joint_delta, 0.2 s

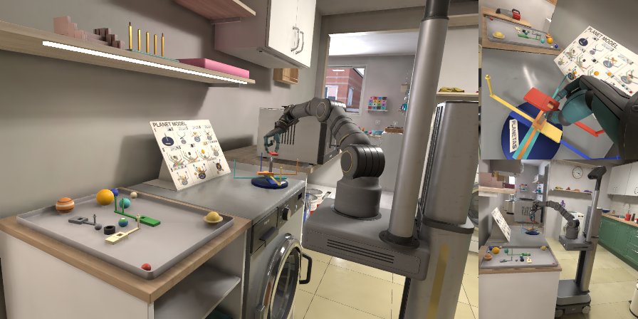R joints 51 49 9 50 32 93 -77, 461 -263 153, -21 27 -94, 79 61 0, 13, tips 13 22 104, 14 56 105, 6 38 52. Torso joints 526. Base. Camera -18 944 348, 46 -87 -18, -88 -48 5

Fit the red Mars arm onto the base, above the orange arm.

R498500498505499494504487t501517495i502483495m500500500 B500500500
